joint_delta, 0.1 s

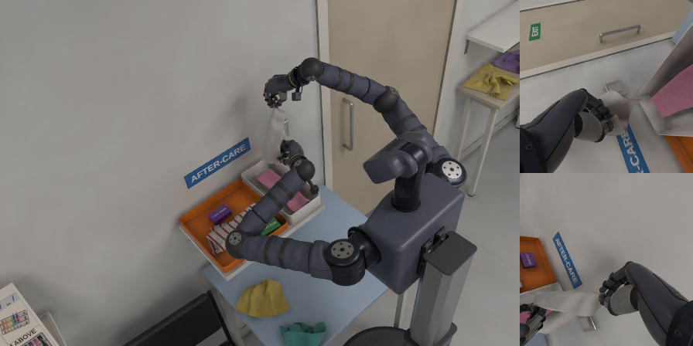R joints 109 15 -63 72 69 -84 20, 628 -11 732, 27 -3 -96, 81 54 21, 0, tips 16 41 123, 21 56 126, 4 54 124, -13 50 122, -27 53 109. L joints 81 33 -70 123 31 -76 -8, 566 39 551, 85 26 -46, -29 96 0, 0, tips 16 -42 123, 21 -57 125, 4 -56 124, -12 -52 122, -27 -53 109. Torso joints 882. Base. Camera -460 776 1763, 60 -37 -71, -63 -77 -13

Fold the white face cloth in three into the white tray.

R495491512465530514396501t500508497i499494497m500499499r500500500l500500500 L510515522503559499492500t501494498i500506498m500501500r500499500l500500500 B500500500
